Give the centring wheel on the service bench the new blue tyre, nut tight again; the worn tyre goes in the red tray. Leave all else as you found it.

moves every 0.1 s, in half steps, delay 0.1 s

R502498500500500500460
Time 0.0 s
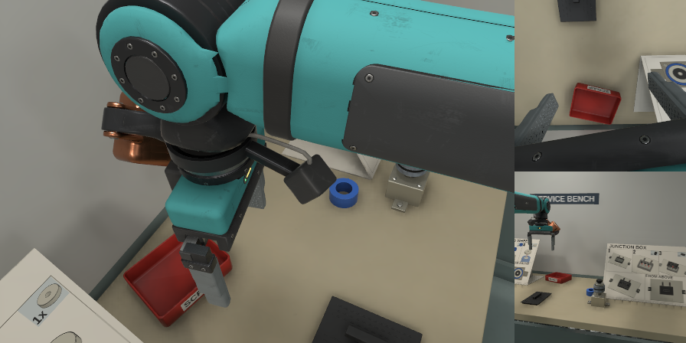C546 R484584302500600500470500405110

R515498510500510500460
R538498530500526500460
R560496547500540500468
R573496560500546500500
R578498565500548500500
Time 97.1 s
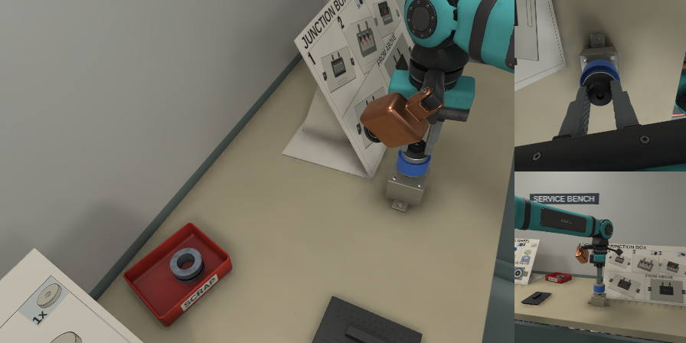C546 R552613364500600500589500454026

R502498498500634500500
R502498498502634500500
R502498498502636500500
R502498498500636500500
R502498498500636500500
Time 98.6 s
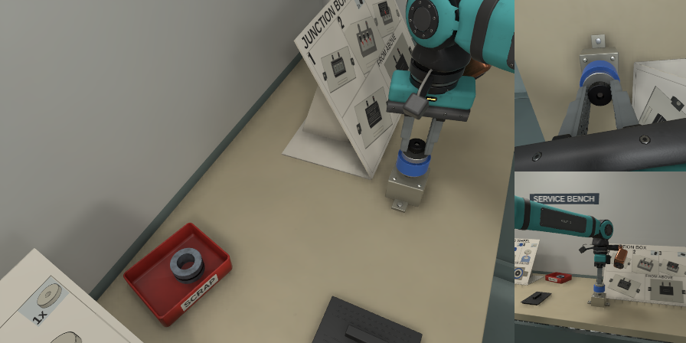C546 R552613364500600500410500544026

R502498498500636500500
R500498498500636500500
R500498498500634500500
R500498498500634500500
R500498498498634500500
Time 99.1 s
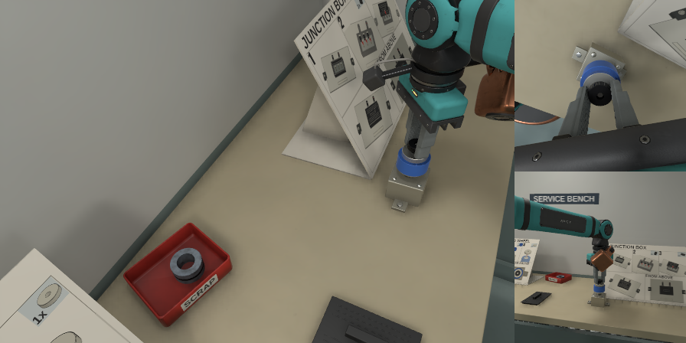C546 R552613364500600500493500600026

R500498498500628500500
R500498498500590500500
hold
hold
hold
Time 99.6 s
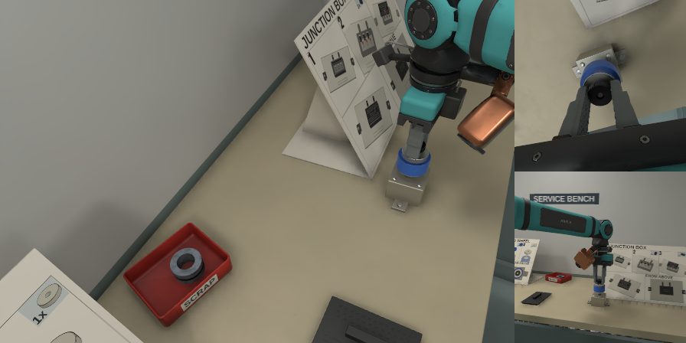C546 R552613364500600500559500580026

hold
R500498498500500500510
hold
hold
hold
R504496498500476500500
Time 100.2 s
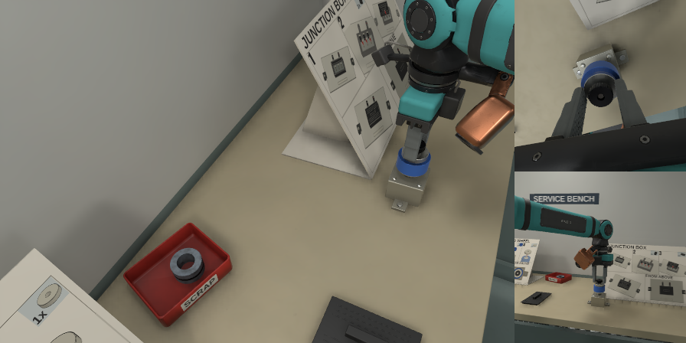C546 R552614364500600500560500580036

R502498498500432500500
R502498498500394500500
R502498498500374500500
R502496498500368500500
R502496498500368500500
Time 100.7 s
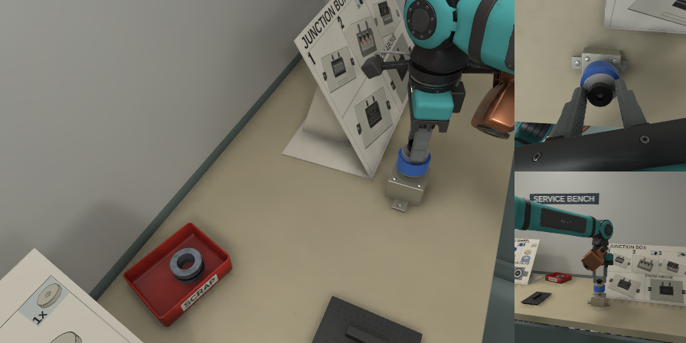C546 R552614364500600500511500599036

R502498498500368500500
R502498498500368500500
R502498496500368500500
R500498496500368500500
R500498496500370502500
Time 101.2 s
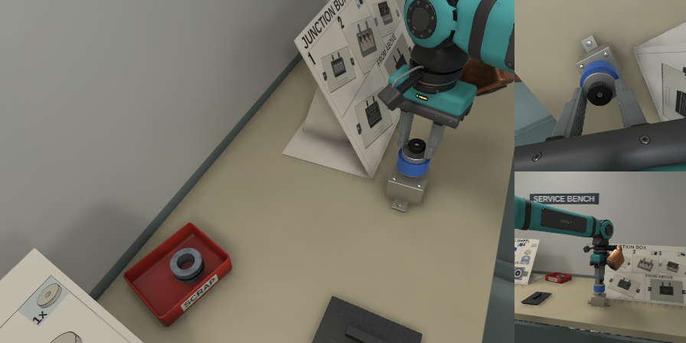C546 R552613364500600500421501561036

R502498498500370502500
R502496498500368502500
R502496498502368500500
R502498498502368500500
R502498498500370502500
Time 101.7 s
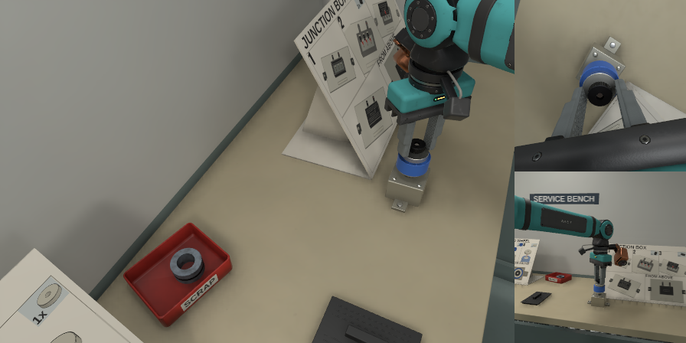C546 R552613364500600500406500465036

R502498498500368502500
R502496498500368502500
R502498498500368500500
R502498498500370500500
R502498498500370500500
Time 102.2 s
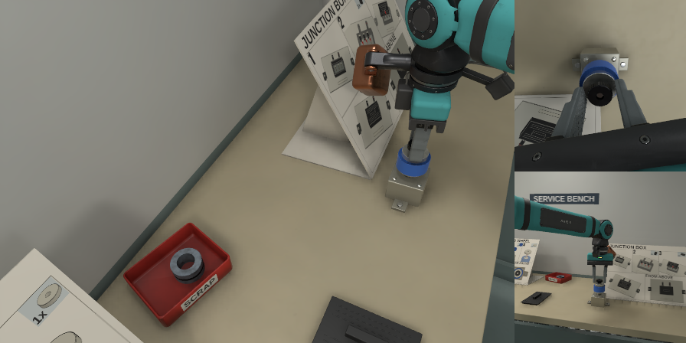C546 R552613364500600500480500402036

R502496498500368500500
R502496498500392500500
R500498498500436500500
hold
hold
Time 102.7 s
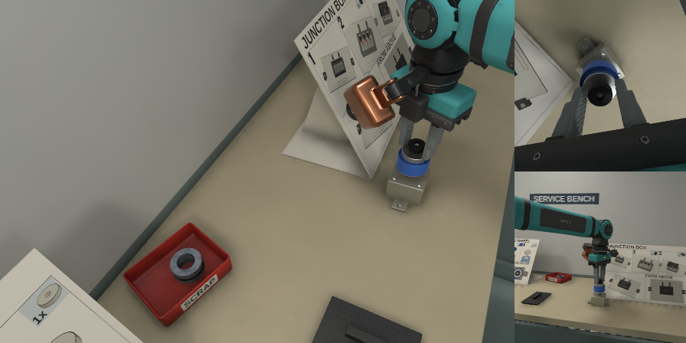C546 R552613364500600500562500421036

hold
R502496498500500500464
hold
hold
hold
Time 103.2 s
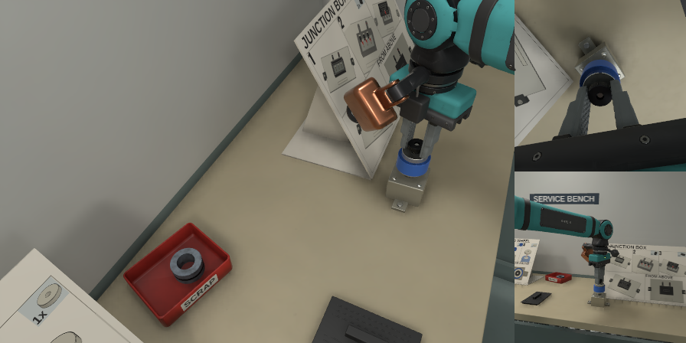C546 R552614364500600500564500423026

R502496498500508500500
R502498498500544500500
R502498498500586500500
R502498498500616500500
R502498498500626500500
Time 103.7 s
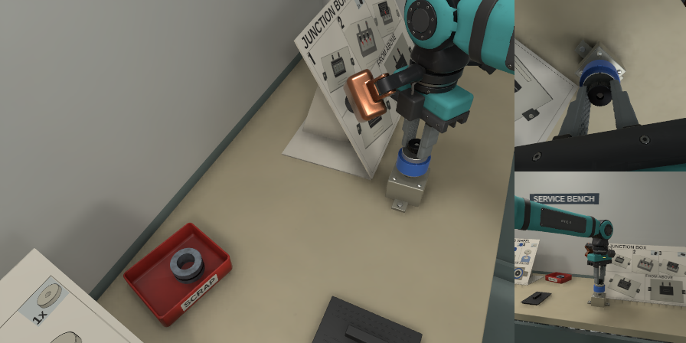C546 R552614364500600500536500407026

R502498498500628500500
R502498498500628500500
R502498498500628500500
R502498498500628500500
R502498498500628500500
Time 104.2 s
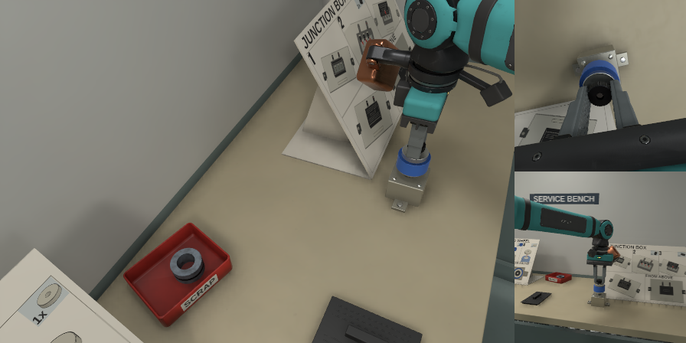C546 R552614364500600500442500419026

R502498498500628500500
R502498498500628500500
R502498498500628500500
R502498498500628500500
R502498498500630500500
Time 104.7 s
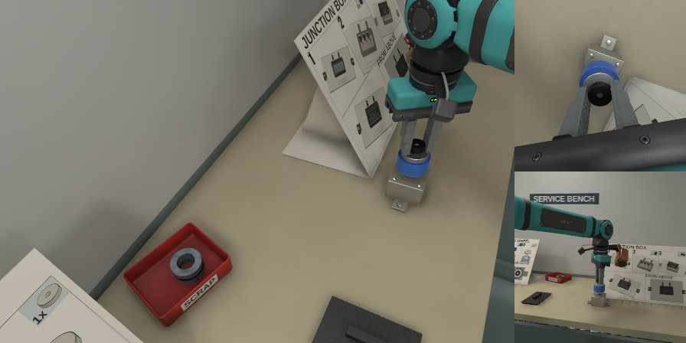C546 R552614364500600500400500504026

R502498498500630500500
R502498498500628500500
R502498498500628500500
R500498498500626500500
R500498498500618500500
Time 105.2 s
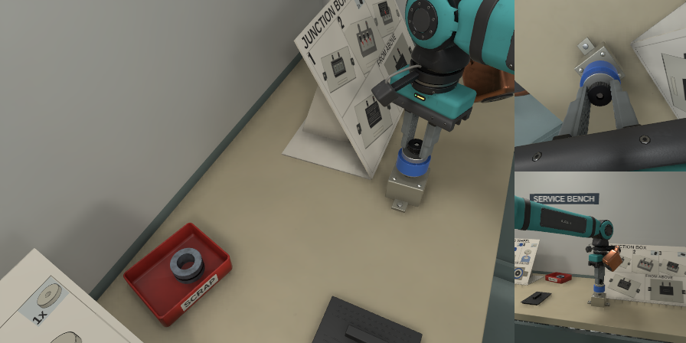C546 R552614364500600500449500586026

R500498498500608500500
R502498498500600500500
R502498498500598500500
R502498498500600500500
R502498498500596500500
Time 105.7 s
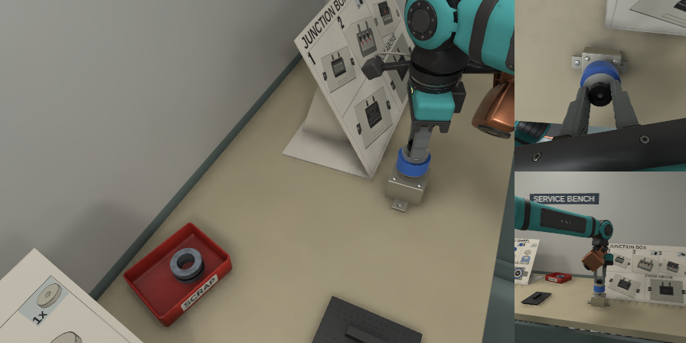C546 R552614364500600500526500597026

R502498498500568500500
hold
hold
hold
hold
R502496498500500500540
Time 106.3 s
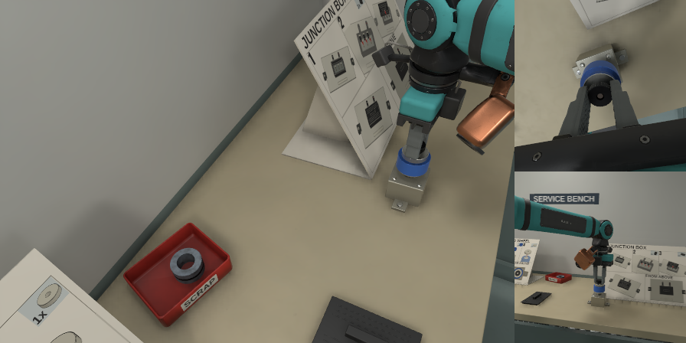C546 R552614364500600500559500581025

R502496498500500500540
R502498498500500500539
hold
hold
hold
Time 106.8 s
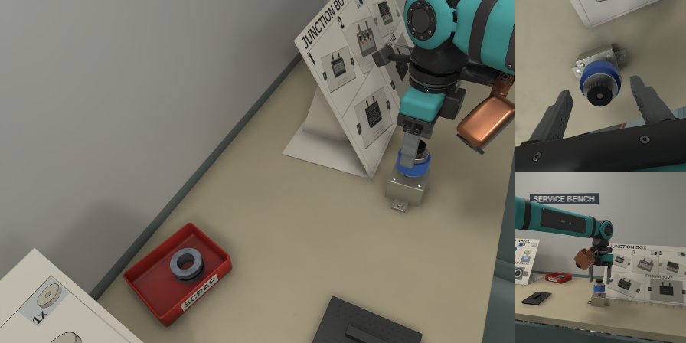C546 R552614364500600500559500581071

R500480498
R500454498
R502420498
R502394498
R502388496
R502402496
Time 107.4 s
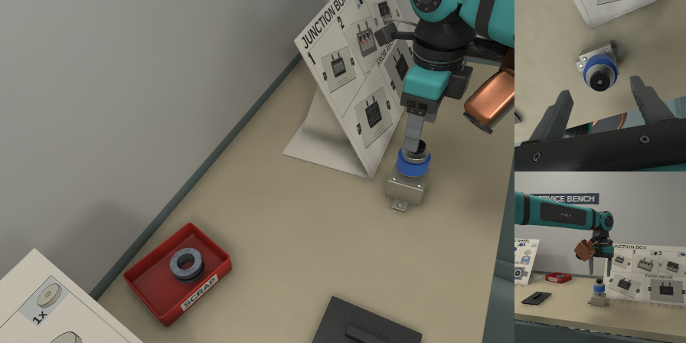C546 R552602364500600500559500581071

R502430498
hold
R502486498
hold
hold
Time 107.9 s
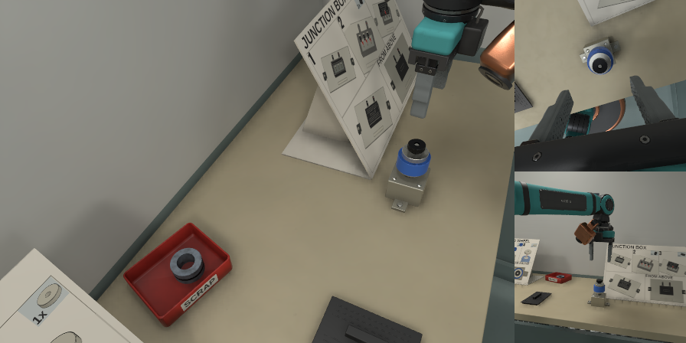C546 R552589364500600500559500581071

hold
R500498498
hold
hold
hold
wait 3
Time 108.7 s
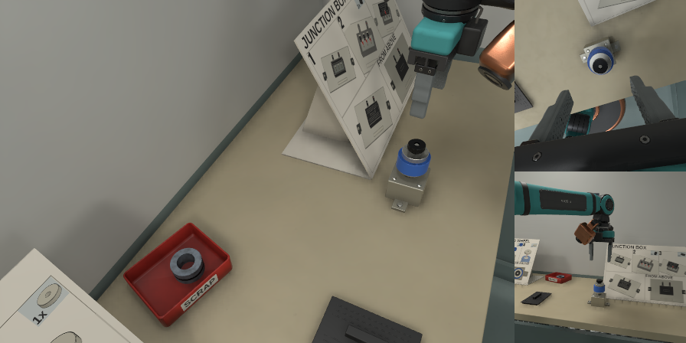C546 R552589364500600500559500581071

hold
hold
hold
hold
hold
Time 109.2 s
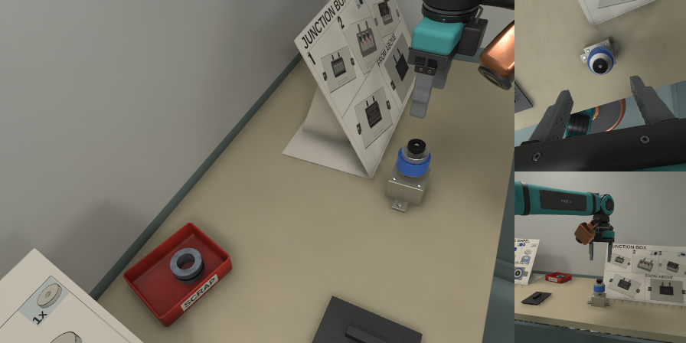C546 R552589364500600500559500581071

done
